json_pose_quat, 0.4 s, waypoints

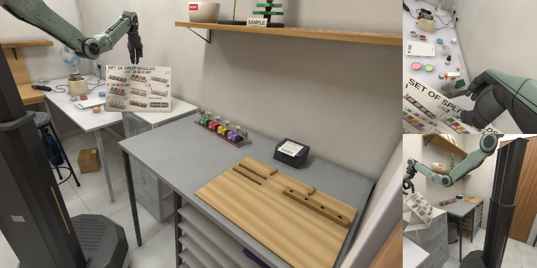R 711 -249 313, -24 0 -97, 97 4 -24, 37, tips 20 28 148, 31 84 150, 8 84 150, -13 48 80. Base. Camera -761 -718 594, 88 1 -48, 2 -100 3
{"arm": {"position": [0.711, -0.249, 0.313], "rotation": [0.089, -0.689, -0.715, 0.084], "gripper": 0.037, "thumb": [0.020, 0.028, 0.148], "index": [0.031, 0.084, 0.150], "middle": [0.008, 0.084, 0.150], "ring": [-0.013, 0.048, 0.080]}, "base": [0.000, 0.000, 0.000]}

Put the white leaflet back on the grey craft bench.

{"arm": {"position": [0.716, -0.291, 0.314], "rotation": [0.121, -0.684, -0.708, 0.125], "index": [0.030, 0.084, 0.150]}}
